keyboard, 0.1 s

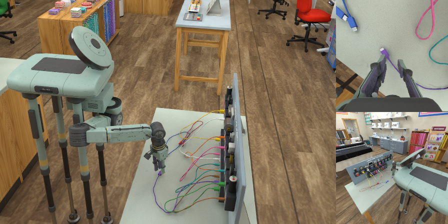R 3 1197 1421, 8 99 6, 61 0 -79, 29. Base. Camera 1259, 2 52 86, 100 -3 0

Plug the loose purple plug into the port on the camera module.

> a1 w2 q5
